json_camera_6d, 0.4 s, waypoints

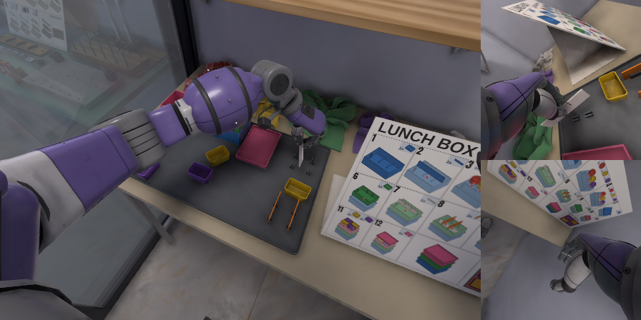R 327 174 225, -9 100 -4, 68 9 73, 46, tips 15 16 124, 21 78 125, 4 78 125, -12 79 122. L 168 -49 618, 4 42 91, -98 -17 12, 0, tips 15 -42 125, 23 -54 125, 6 -54 126, -10 -41 58. Base. Head 24 54. Camera 566, 0 -59 -81
{"right": {"position": [0.327, 0.174, 0.225], "rotation": [-0.727, -0.040, 0.685, 0.681, 0.089, 0.727], "gripper": 0.046, "thumb": [0.015, 0.016, 0.124], "index": [0.021, 0.078, 0.125], "middle": [0.004, 0.078, 0.125], "ring": [-0.012, 0.079, 0.122]}, "left": {"position": [0.168, -0.049, 0.618], "rotation": [-0.204, 0.891, -0.406, -0.978, -0.168, 0.122], "gripper": 0.000, "thumb": [0.015, -0.042, 0.125], "index": [0.023, -0.054, 0.125], "middle": [0.006, -0.054, 0.126], "ring": [-0.010, -0.041, 0.058]}, "base": [0.000, 0.000, 0.000], "head": [0.419, 0.943]}

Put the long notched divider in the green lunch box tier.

{"right": {"position": [0.327, 0.174, 0.226], "rotation": [-0.727, -0.039, 0.686, 0.681, 0.088, 0.727], "gripper": 0.046, "thumb": [0.015, 0.017, 0.124], "index": [0.021, 0.078, 0.125], "middle": [0.004, 0.078, 0.125], "ring": [-0.012, 0.079, 0.122]}, "left": {"position": [0.121, -0.085, 0.617], "rotation": [0.083, 0.905, -0.416, -0.996, 0.068, -0.049], "gripper": 0.000, "thumb": [0.017, -0.059, 0.118], "index": [0.022, -0.046, 0.123], "middle": [0.005, -0.045, 0.121], "ring": [-0.010, -0.041, 0.057]}, "base": [0.000, 0.000, 0.000], "head": [0.419, 0.942]}
